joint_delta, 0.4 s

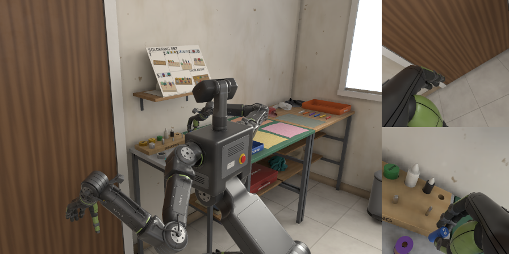R joints 110 79 -107 109 -111 54 -126, 513 -373 77, 15 15 -98, 97 -21 11, 11, tips 15 32 125, 23 59 125, 7 58 125, -10 42 60, -21 40 54. L joints -48 42 94 114 90 -98 -24, 156 569 65, 0 0 -100, -100 0 0, 96, tips 15 12 123, 21 -106 124, 4 -106 125, -13 -107 122, -28 -104 102. Torso joints 263. Base. Camera -716 1004 711, 63 -71 -31, -75 -67 0

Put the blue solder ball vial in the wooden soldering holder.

R466422509375520449467489t500506498i499497499m499497499r500500500l500500500 B500500500
